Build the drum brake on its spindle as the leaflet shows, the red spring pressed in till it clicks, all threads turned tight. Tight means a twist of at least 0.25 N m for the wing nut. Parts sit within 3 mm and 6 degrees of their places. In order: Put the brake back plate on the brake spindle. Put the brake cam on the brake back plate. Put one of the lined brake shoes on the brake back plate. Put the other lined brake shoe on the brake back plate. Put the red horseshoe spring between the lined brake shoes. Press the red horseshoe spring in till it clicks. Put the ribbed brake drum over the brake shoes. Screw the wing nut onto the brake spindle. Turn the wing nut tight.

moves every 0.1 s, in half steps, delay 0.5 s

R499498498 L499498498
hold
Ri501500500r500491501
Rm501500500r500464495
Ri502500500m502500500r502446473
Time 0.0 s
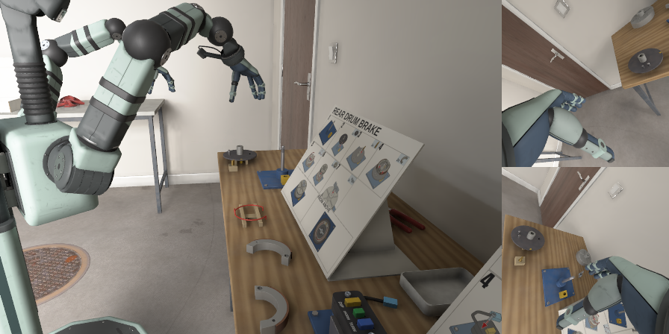C520 R499535503500600501573500568081t513490603i518589604m503590605r489590602e453499426 L418539586501600500427500432081t513510603i518411604m503411605r489410602e339505548

Rr502457456
Rr502481461
Rr501497479
hold
Ri500499501r500500497
R499504506t500503501i500494501m500496500
R497512518500498500500t500507501i500490501m500493500
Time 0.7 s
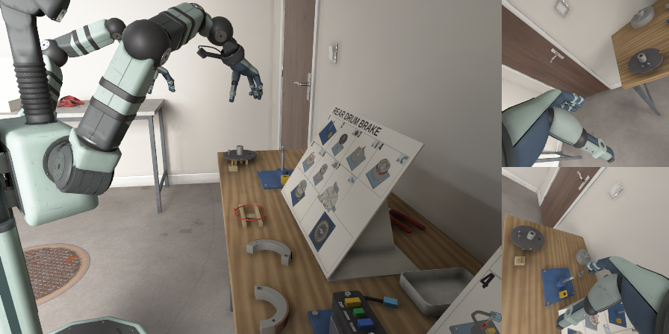C520 R499534503500600501573500568081t513490603i520589604m505590605r491536577e453499426 L418539586501600500427500432081t513510603i518411604m503411605r489410602e339505548

R494526540500494500500t500510501i500489500m500490500
R492542562500490500500t500511500m500489500
R490554578500486500500t500507501i500502500m500497500
R490560588500486500500t501524499i500492500m500488499r500500498
R489562592502486499500t500502500i500498500m500498500r500500501
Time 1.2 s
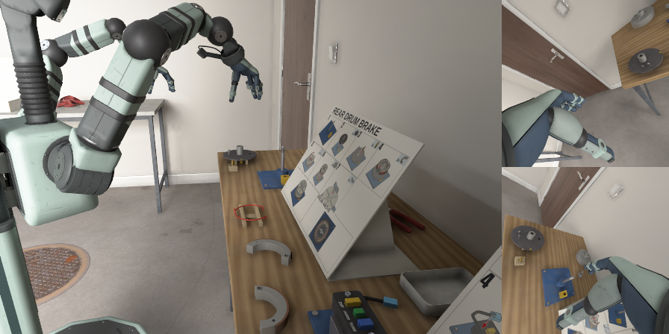C520 R499535503500600501573500568081t513490603i520586605m505589605r492534556e453499426 L418539586501600500427500432081t513510603i518411604m503411605r489410602e339505548

R488564594502486499500t500509499i500496500m500494500r500501500
R491562593500486500500t499492499i500501499m500501500r500500501
R491562593500486500500t500493499i500502499m500502500
R491564593502486499500t500493500
R489564592502484499500
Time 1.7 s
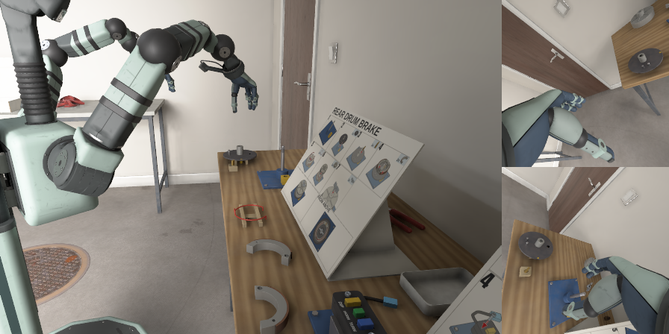C520 R498546520499600500567501574057t513507605i520576606m505576605r492534555e456503438 L418540586501600500427500432081t513510603i518411604m503411605r489410602e339505548

R491562591500484500500
R492560589500486500500
R492554580502488500500
R494544564502492499500
R494526538502494499500
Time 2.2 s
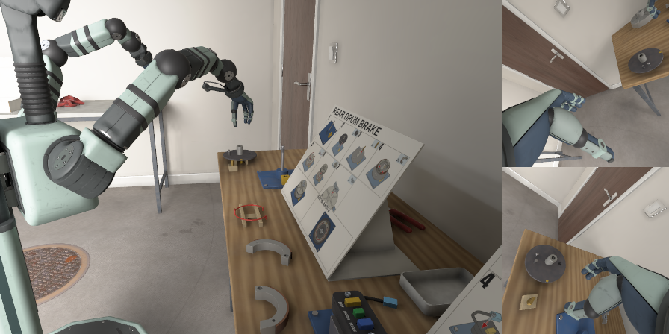C520 R496563545500600500557500582056t513505604i520574605m505574605r492534556e456514459 L418540586501600500427500432081t513510603i518411604m503411605r489410602e339505548

R496508515
hold
Re502500499
hold
hold
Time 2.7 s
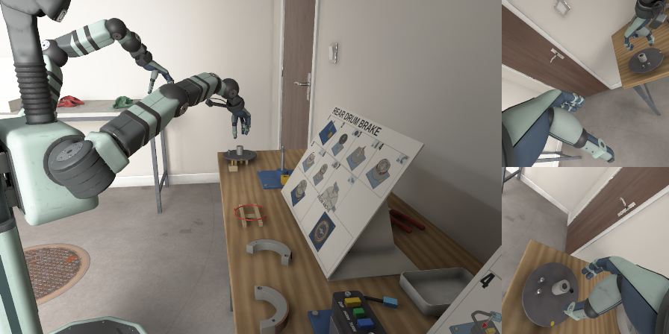C520 R494578568500600500547501588058t513504605i520575605m505575605r492534556e449536483 L418540586501600500427500432081t513510603i518411604m503411605r489410602e339505548

hold
hold
hold
R498500493i500498500
R498508493t500504500i500495500m500496500
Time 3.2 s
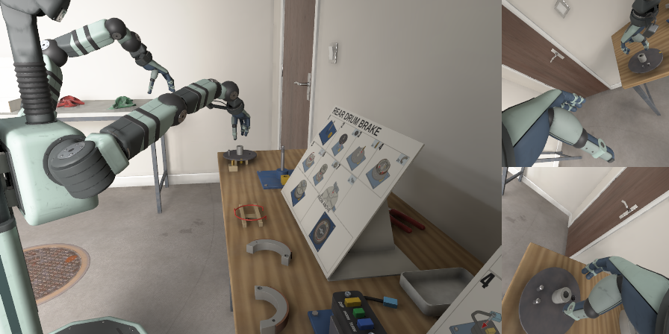C520 R493579570500600500545500589058t513504605i520575605m505575605r492534556e447541485 L418539586501600500427500432081t513510603i518411604m503411605r489410602e339505548

R500518494t500508500i500494500m500493500
R500532492t500505500i500494500m500490500
R499542489t500504500i500494500m500495500
R498542491t500504500i500495500m500496500
R498536493
R497526495t500503500m500498500
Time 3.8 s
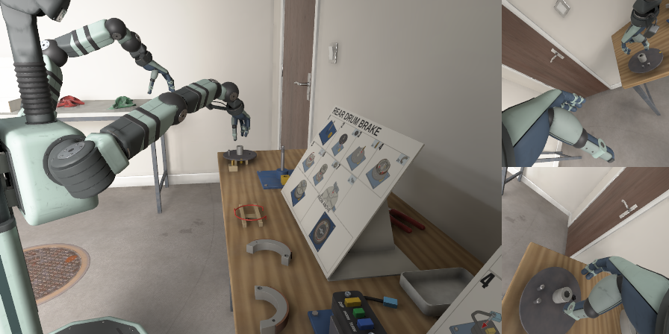C520 R493580570500600500546500589056t513505605i520573605m505574605r492534556e448540485 L418540586501600500427500432081t513510603i518411604m503411605r489410602e339505548

R499514496t501516497i499492499m500491498r500500498
R499506496t500501500i500500501m500499500r501500500
Rm500502500r500500501
Rt499493501r500500501
Rt500497500
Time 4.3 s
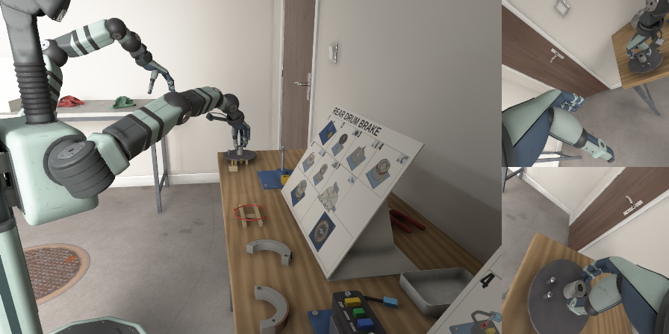C520 R493591569500600500546500589039t513513605i520564605m505565605r492534556e451539482 L418540586501600500427500432081t513510603i518411604m503411605r489410602e339505548

Ri500500499
hold
R498498493
R496498491
R498496491
hold
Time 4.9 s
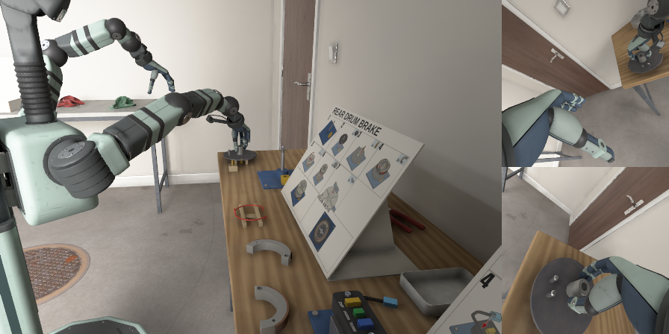C520 R493592569500600500546500589037t513514604i520564606m505564605r492534556e452540482 L418540586501600500427500432081t513510603i518411604m503411605r489410602e339505548

hold
hold
Rt500503500i500498500m500498500
Rt500505500i500496500m500496500
Rm500496500
Rt500504500i500496500m500496500
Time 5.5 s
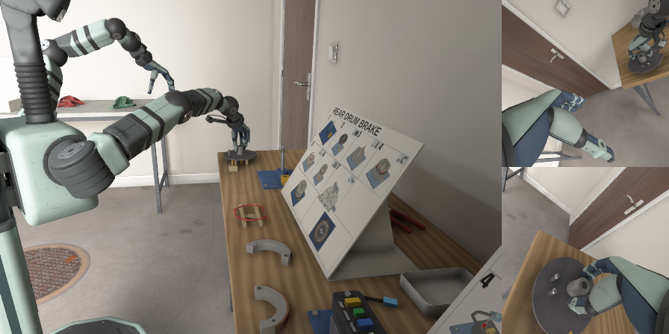C520 R493592569500600500546500589037t513514604i520564605m505564605r492534556e452538481 L418539586501600500427500432081t513510603i518411604m503411605r489410602e339505548

Rt500504500i500496500m500496500
Rm500496500
Rt500504500i500501500m500496500
Rt500504500m500495500
Rt500499500i500501500m501500500
Rt500505499i500497500m500497499r500500499
Rt501511497i500493499m500494497r500500497
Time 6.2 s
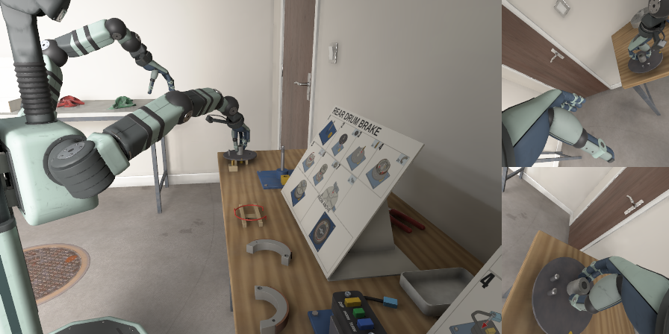C520 R493592569500600500546500589026t513520604i520559605m505559605r492534556e452538481 L418540586501600500427500432081t513510603i518411604m503411605r489410602e339505548

Rt501516495i499492498m499492497
Rt501514496
Rt500510497i499495499m500494498r500500498
Rr500500498
Rr500500498
Rr500500498
R499496496
R499488496r500500498
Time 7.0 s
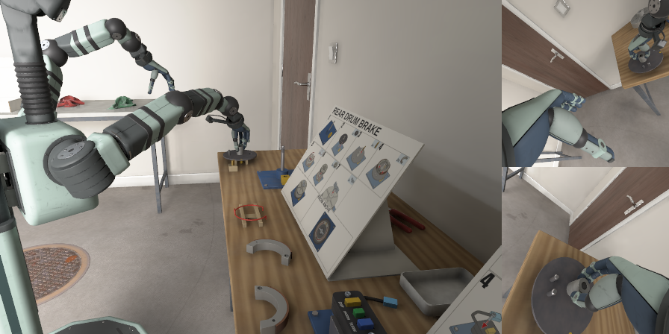C520 R493592569500600500546500589020t513524604i520556605m505556605r492534552e452538481 L418540586501600500427500432081t513510603i518411604m503411605r489410602e339505548

R501472494
R505450489t501512497r500501498
R512434478t501513497i499494499m500493498
R523428465t501515495i499493498m500492497
R536434449t501515495m499491497r500501499
R550446434
R562456421r500501499
R570464413
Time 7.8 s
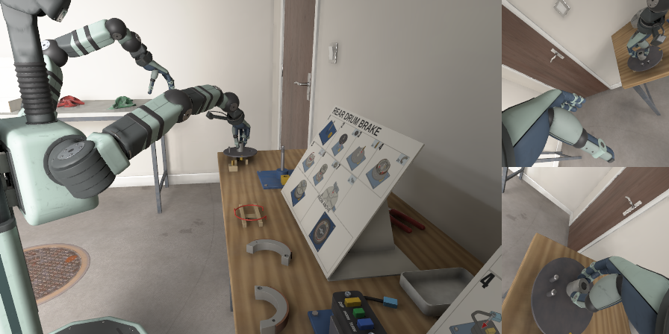C520 R494587568500600500545500589020t513524604i520556605m505556605r492534548e452537481 L418540586501600500427500432081t513510603i518411604m503411605r489410602e339505548

R570466413
R565468415
R560470420
R556474426
R549478438
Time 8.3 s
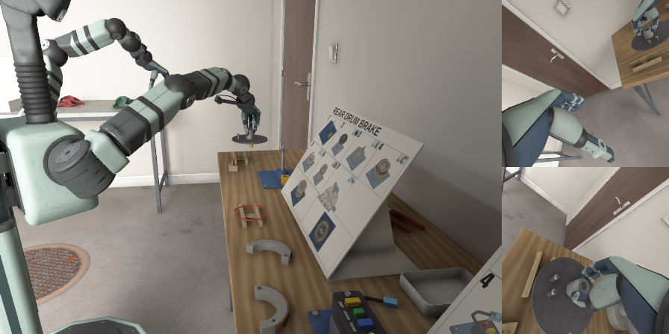C520 R503573557500600500546500589019t513524604i520556605m505556605r492536547e457526471 L418540586501600500427500432081t513510603i518411604m503411605r489410602e339505548

R534482455
R520488472
R507492487
hold
hold
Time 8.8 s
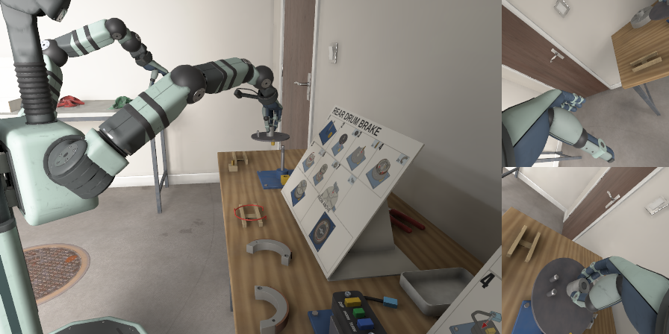C520 R522565534500600500545500589019t513524604i520556605m504556605r492536546e465521456 L418539586501600500427500432081t513510603i518411604m503411605r489410602e339505548

R497498497
hold
hold
hold
Rt500515495i499492498m501492497
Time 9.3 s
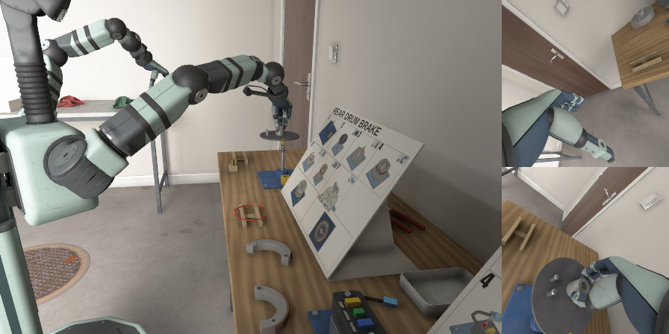C520 R528562528500600500545500589019t513524604i520556605m504556605r492536546e467521454 L418539586501600500427500432081t513510603i518411604m503411605r489410602e339505548

hold
hold
hold
R497498495
R500498484
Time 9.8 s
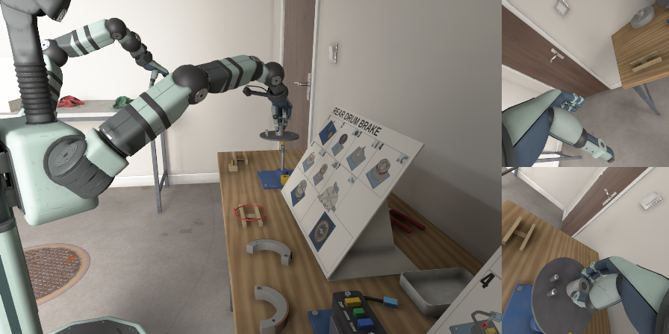C520 R527562528500600500545500589019t513524604i520556605m504556605r492536546e467521453 L418539586501600500427500432081t513510603i518411604m503411605r489410602e339505548

R504498470500500498500
R506500452
R507502448500500498500
R505504458
R503508474
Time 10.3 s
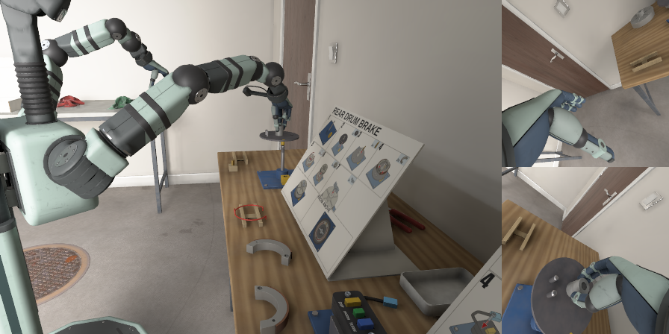C520 R527563527500600500545500589019t512524604i520556605m506556605r492536546e467520453 L418539586501600500427500432081t513510603i518411604m503411605r489410602e339505548

R499510487
R499514496
R498516500
R496524499
R496536499
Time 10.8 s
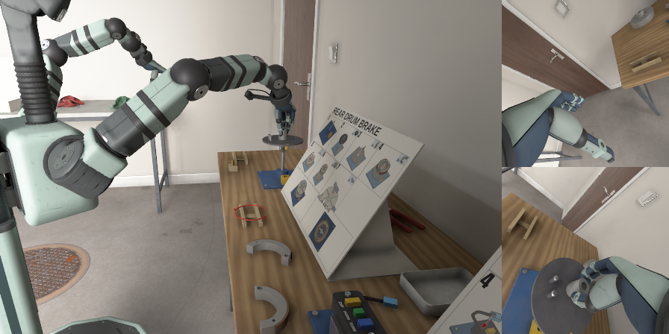C520 R529564518501600501546499589019t512524604i520556605m506556605r492536546e469517443 L418539586501600500427500432081t513510603i518411604m503411605r489410602e339505548

R499548498
R499558498
R497556497
R497540497
R496522499
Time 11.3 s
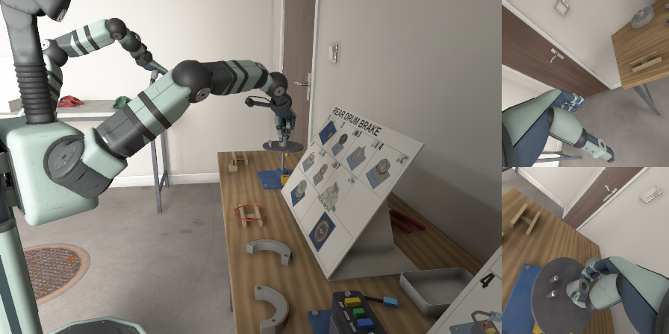C520 R530569517501600500546499589019t512524604i520556605m506556605r492536546e470518441 L418539586501600500427500432081t513510603i518411604m503411605r489410602e339505548

R496508499
hold
R499496498
hold
hold
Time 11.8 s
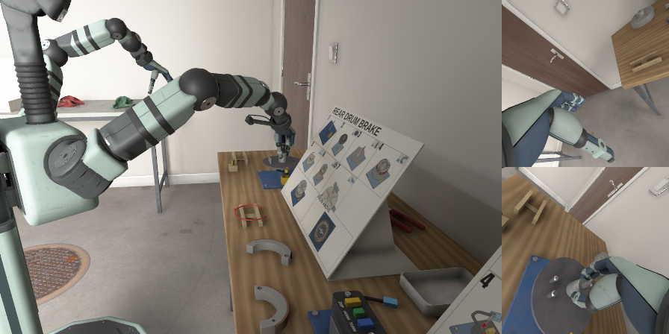C520 R530583516501600500546499589019t512524604i520556605m506556605r492536546e474522439 L418539586501600500427500432081t513510603i518411604m503411605r489410602e339505548

R499498498
R499500498502502499500
R498504500502504499500
R498508500500504500500
R496512499
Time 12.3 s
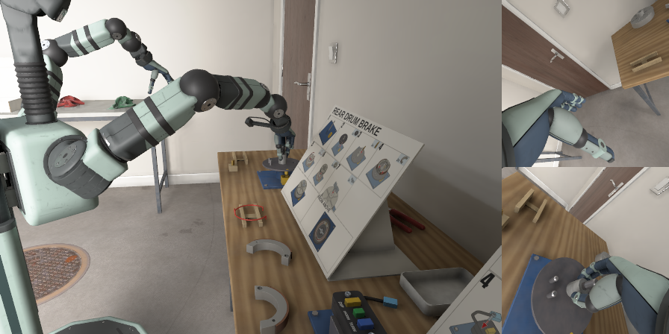C520 R530584516501600500546499589019t512524604i520556605m506556605r492536546e474522439 L418539586501600500427500432081t513510603i518411604m503411605r489410602e339505548

R498514500500502500500 L498500500
R499514498
R497512497
R497508497
R498504500
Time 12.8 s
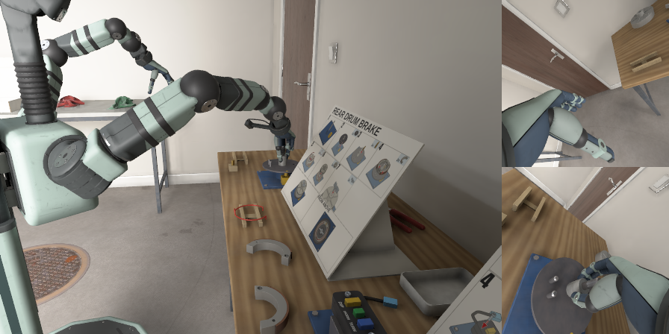C520 R530585517501600501548499588019t512524604i520556605m506556605r492536546e475523439 L418539586501600500427500432081t513510603i518411604m503411605r489410602e339505548

R498504500
hold
hold
Rt502516495i499494498m499492497
Li499500500m500511500r500504501
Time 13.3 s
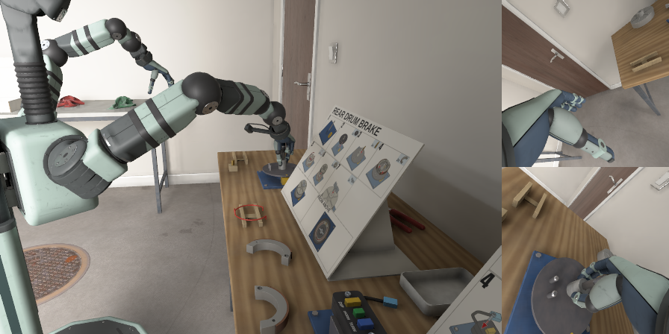C520 R530588516502600501548498588019t512524604i520556605m506556605r492536546e475524439 L418539586501600500427500432081t513510603i518411604m503411605r489410602e339505548

Li497500500m500533492r500524499
Li496500500m501547473r501551481
Li496500500m502539461r502549460
Lm502519467r503529457
hold
Lm500501494
Lr500500496
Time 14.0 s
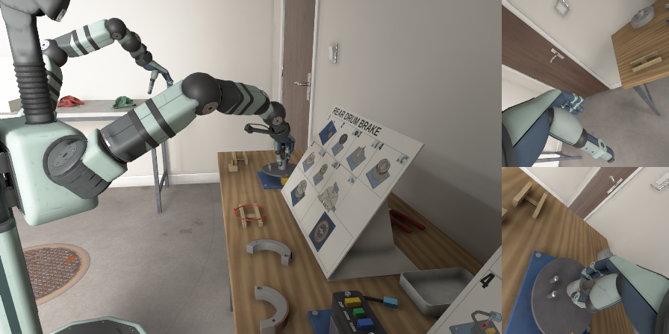C520 R530589517502600501548498588019t512524604i520555605m505556605r492536546e475524439 L418540586501600500427500432075t513510603i516411604m503434602r489426603e339505548

R499504498t501510497i500496499m500495498 L503502497500502500500t500498501i500503501
Rt500502500i500499500m500499500 L513508489500506500500t500494501i500506501
R498502500t500499500i500501500m500501500 L528518478500514500500t500491501i500509501
R498500500 L550532465500524500500t500489501i500510500
Rt500499500i500501500m500501500 L567542455500530500500t500491501i500506499
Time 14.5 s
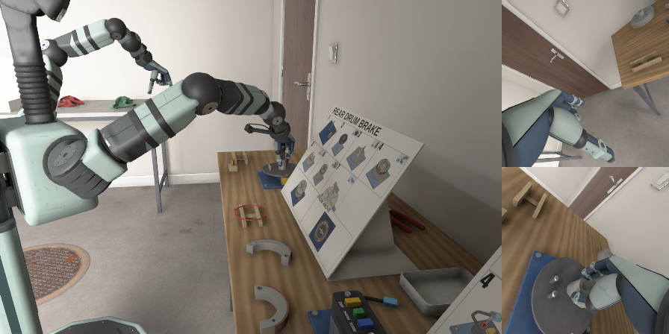C520 R530589517502600501548498588019t512524604i520555605m505556605r492536546e475524439 L418540586501600500427500432060t513511603i513412604m505463563r491467558e339505548

R499496498i500501500m500501500 L579550448500536500500t500494499
R499490498t500496500i500504500m500504500 L584552445500538500500t500495499i500504499
R499480498t501492500i500508500m500507500r500499504 L583554443500540500500t500493499i500507499
R499466498t501493500r500498505 L583552443500540500500t500491500i500504500
R497446497r500498507 L582554445498538500500t500492500i500504500
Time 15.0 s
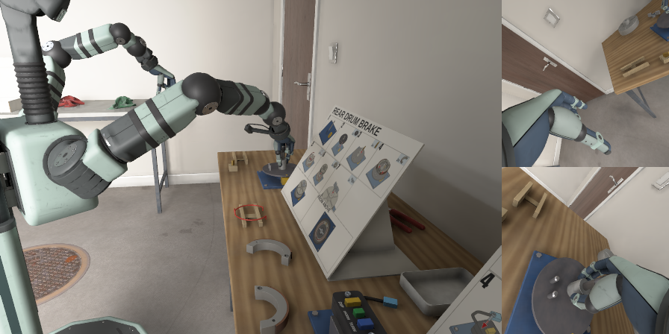C520 R530589517501600501548498588022t512522604i520557605m505557605r492536546e475524439 L424543582501600500420500439046t513502605i513423607m505463563r491467556e341506549

R492430492 L584554445498538500500t500497500i500504500e575534505
R479428478500502500500r500500503 L585554443500540498500t500498500
R463434460500504500500r500500502 L585552443500540498500t500493499i500509499m500500499
R447446439500508502500 L583552443500538500500t500501500i499500500
R436456428500510502500 L582552445500538500500t499500500i500499500
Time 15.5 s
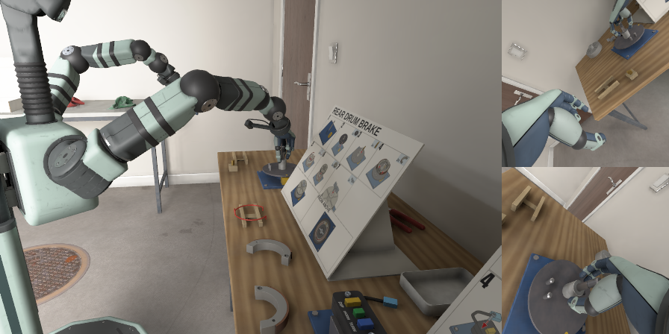C520 R530584516501600501548498588037t512515604i520564605m505564605r492534551e475522439 L448559567499600500404499473029t513489605i513432605m505463563r491467556e355510551

R431462422498512501500 L582552445500538498500
R433460425498512501500 L577548450499536498500
R441454433498510501500e467480434 L562540458498530500500
R447444441 L542528472500520500500
R452428444500498500500 L520514487500510498500
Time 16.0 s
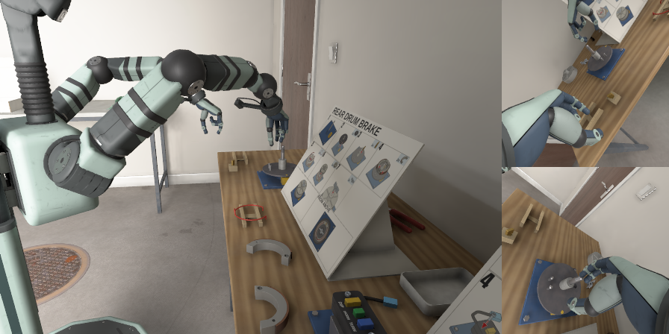C520 R521568507501600501552498585038t512514604i520565605m505565605r492534555e468512429 L471573552499600500400499508022t513485604i513438605m505463562r491467556e376518549

R457414443500496500500e477496453 L503502497
R461408443e499512463
R470410441498500500500e510516476
R476418440498504501500e507510489
R478430447498508501500e500500500 L498500500
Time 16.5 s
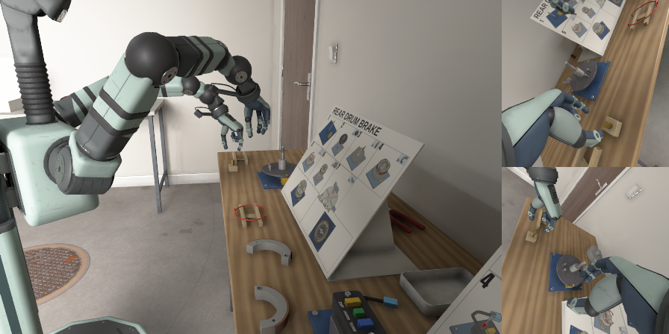C520 R506556489500600501558499581038t512514604i520565605m505565605r492534555e459505408 L488584542499600500406499534023t512486605i513436605m505463562r491467556e395530539

R483448463498506501500e498496508
R489466477498504501500e498494510
R494486490
hold
hold
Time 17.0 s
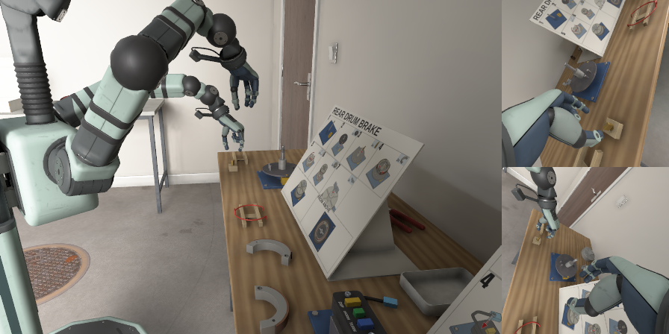C520 R499535475500600501558499582039t512514604i520565605m505565605r492534555e457506398 L488584542500600500406500534023t512486605i513436605m505463562r491467556e396531539

hold
hold
hold
R497498503 L494496500
hold
hold
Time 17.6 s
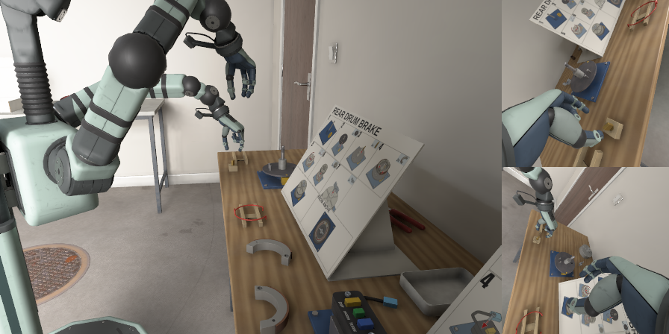C520 R497528469499600500560501580039t512514604i520565605m505565605r492534555e456506399 L488584542500600500406500534023t512486605i513436605m505463562r491467556e396531539

hold
L496508499t501499500
L496518499t501495500i500503500
L496532501i500507500
L496540501499498498500t500495500i500507500
L498542501t500495500i500504500
L498534501i500504500m500500501
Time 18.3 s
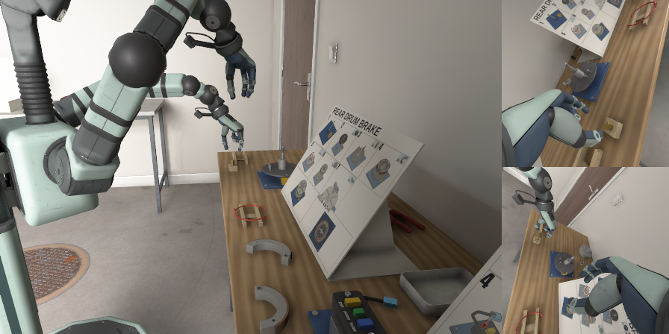C520 R497528470499600500560501580039t512514604i520565605m505565605r492534555e456505399 L488583542500600500406500534023t512486605i513436605m505463562r491467556e396530539

L498524501t500499500i499500500
L496514499t500488497i501512497m500500499r500499499
L496506499t500499500i500501500m500499500r500499500
Lt500494499i501506499m500500499
Lt502482494i503516494m500500498r500500498
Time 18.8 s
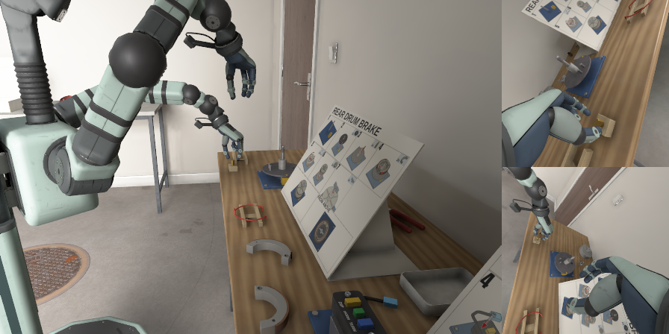C520 R497528470499600500560501580039t512514604i520565605m505565605r492534555e456505399 L488593542501600500406501533013t513479605i513443605m505463562r491467556e395534542

Lt499502501i499498501m500500501r500501500
Lt499506502m500500501
Lt500501500i499499500m500500501r500500501
Lt501491497i501509497m500500497r500499498
Lt501486495i502514495r500500497
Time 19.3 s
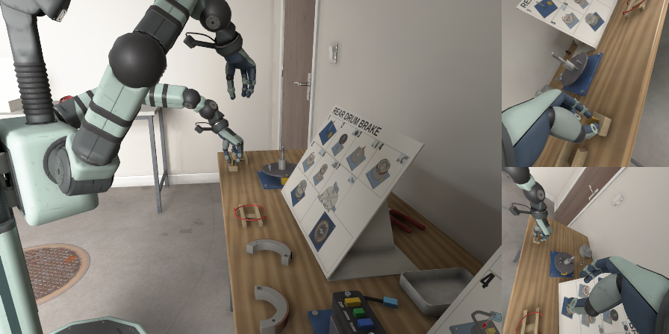C520 R497528469499600500560501580039t512514604i520565605m505565605r492534555e456505399 L488596542501600500406501533005t513473604i513448605m505463562r491466555e396535543

Lt499502501i499496501m500500501r500500501
Lt500500501i500498500m500500502r500500502
Lt501494499i501504499m500500499r500499500
Lt502488496i502510497r500500497
Lm500500497
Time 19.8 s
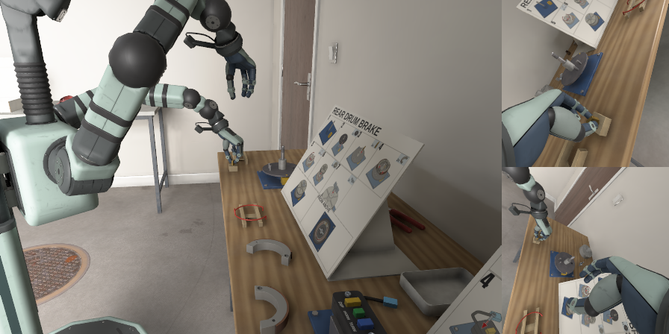C520 R497528469499600500560501580039t512514604i520565605m505565605r492534555e456505399 L488596542501600500406501533000t513468603i514453604m505463560r491466554e396535543

Lt501490496i501510496m500500497r500500498
Lr500500498
Lm500500497r500500498
Lr500500498
hold
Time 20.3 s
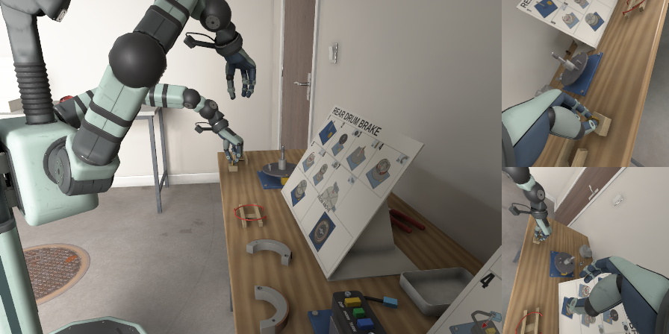C520 R497528469499600500560501580039t512514604i520565605m505565605r492534555e456505399 L488596542501600500406501533000t513467603i514453604m505463560r491466553e396535543

L496490499m500500498r500499498
L496478499
L494460500
L488442505m500499498r500499499
L474430514
L457426522e465466514
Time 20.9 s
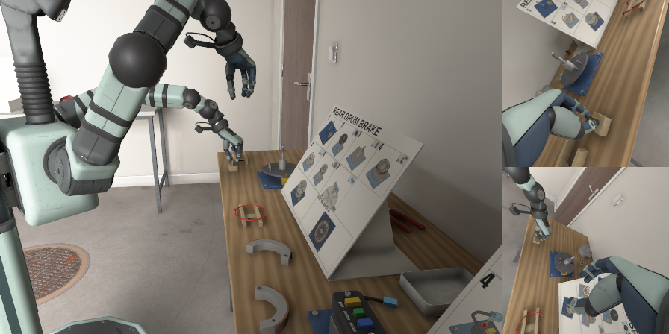C520 R497528469499600500560501580039t512514604i520565605m505565605r492534555e456505399 L488596542501600500406501533000t513467603i514453604m505463555r491466550e396535543

L436432533
L419440543
L409446549
L407450548
R498498500 L407450548500500502500
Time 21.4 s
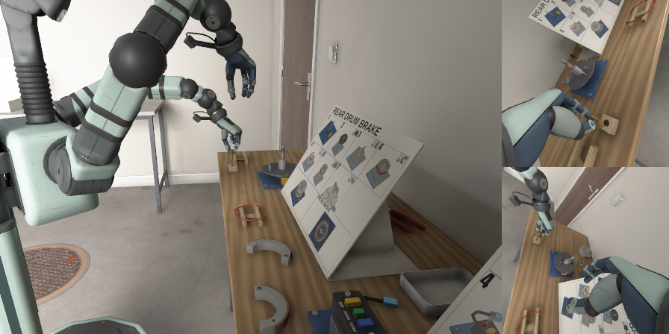C520 R497528469499600500560501580039t512514604i520565605m505565605r492534555e456505399 L486585543501600500406501533000t513467603i514453604m505462553r491464548e393529542

L407450550
L405450550
L405452550
L407452550
L407452548e440488501
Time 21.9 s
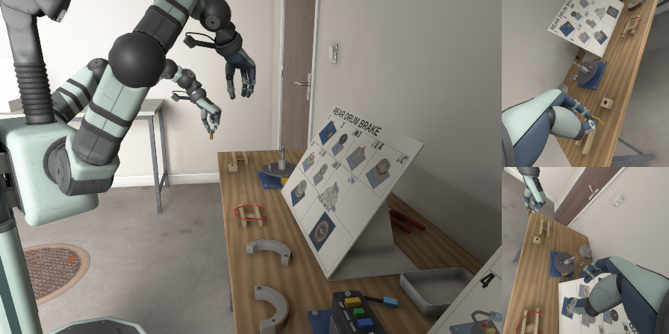C520 R497528470499600500560501580039t512514604i520565605m505565605r492534555e456505399 L466569554501600500406501533000t513467603i514453604m505462552r491464547e373519551

L408450547e445488496
L412452546
L426460541
L441470530
L467482516
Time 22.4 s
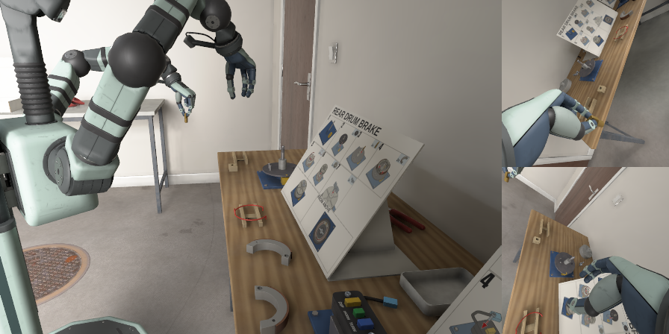C520 R497528470499600500560501580039t512514604i520565605m505565605r492534555e456505399 L444558566501600500406501533000t513467603i514453604m505462552r491464547e352513554

L488492505
hold
hold
hold
L499498498500498500500
